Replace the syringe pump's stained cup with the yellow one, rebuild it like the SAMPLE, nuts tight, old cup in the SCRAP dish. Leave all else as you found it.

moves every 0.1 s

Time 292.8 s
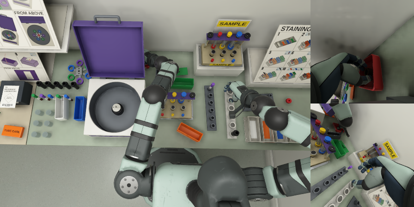C576 R580699309499600500476500597033t513517605i520562606m505562606r492534555e638631244 L484750374464593502548521415026t513481605i520443605m506443606r492464547e502671297

Lt500501500r500502506
Lt500499500r500501505
Lr500500504
L499498499i499500500
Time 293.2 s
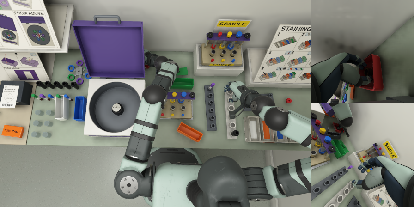C576 R580699309499600500476500597033t513517605i520562606m505562606r492534555e638631244 L484750374464593502548521415030t513482605i521440605m506439606r492466554e502671297

L500493499
L501485499
L501476498
L503470497
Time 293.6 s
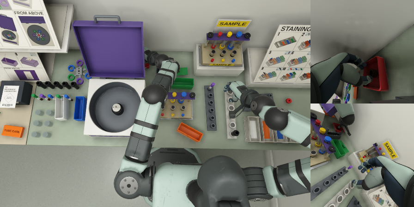C576 R580699309499600500476500597033t513517605i520562606m505562606r492534555e638631244 L485744374464593502548521415030t513482605i520440605m506439606r492466555e502666296

L508470493
L515474486
L521477477
L525479470
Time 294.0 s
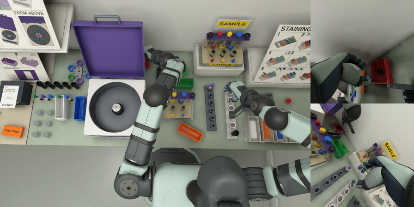C576 R580699309499600500476500597033t513517605i520562606m505562606r492534555e638631244 L491733368464593502548521415030t513482605i520440605m506439606r492466555e504655291

L524479465499500500500
L521478463499500499500e500474486
L516477462499500497500e490472487
L510476461499500495500e484469485
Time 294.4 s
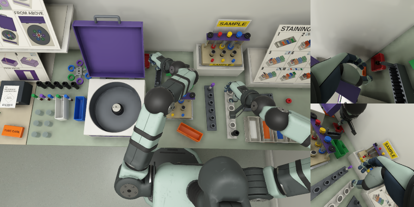C576 R580699308499600500476500597033t513517605i520562606m505562606r492534555e638631244 L502724353466594502548519415030t513482605i520440605m506439606r492466555e504642285

L503475460499500491500
L497474459499501488500
L491473460498501485500
L485474461498501484500
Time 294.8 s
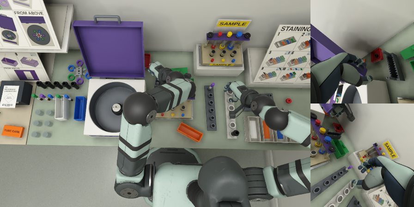C576 R580699308499600500476500597033t513517605i520562606m505562606r492534555e638631244 L502713336482598501550510414030t513482605i520440605m506439606r492466555e489626275

L478476463498501485500
L474478465499501488500
L475481468499501492500
L477484470
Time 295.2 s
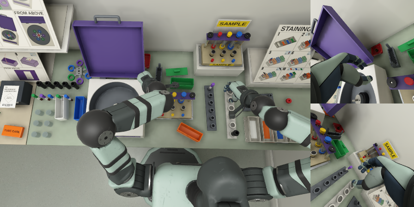C576 R580699308499600500476500597033t513517605i520562606m505562606r492534555e638631244 L493703321500600500549500413030t513482605i520440605m506439606r492466555e466618260

L484487476
L492490484e485500490
L498495492500500500500e491503499
hold
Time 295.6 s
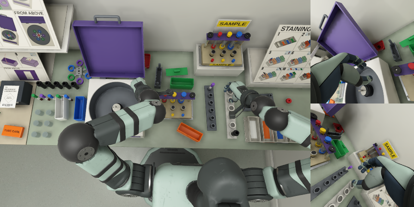C576 R580699308499600500476500597033t513517605i520562606m505562606r492534555e638631244 L489699314501600500549500413030t513482605i520440605m506439606r492466555e458618254

hold
hold
hold
hold
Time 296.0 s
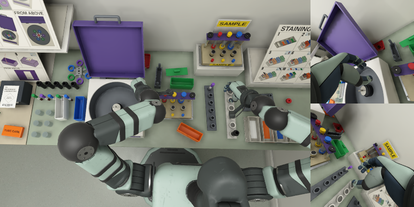C576 R580699308499600500476500597033t513517605i520562606m505562606r492534555e638631244 L489699314501600500549500413030t513482605i520440605m506439606r492466555e458618254

hold
hold
hold
hold
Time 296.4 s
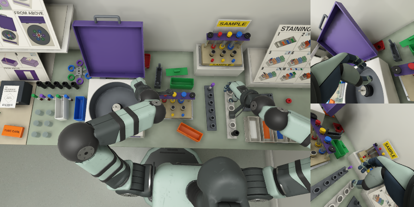C576 R580699309499600500476500597033t513517605i520562606m505562606r492534555e638631244 L489699314501600500549500413030t513482605i520440605m506439606r492466555e458618254

hold
hold
hold
hold
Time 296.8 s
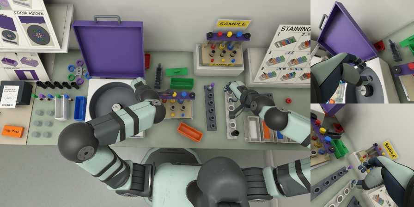C576 R580699308499600500476500597033t513517605i520562606m505562606r492534555e638631244 L489699314501600500549500413030t513482605i520440605m506439606r492466555e458618254

done
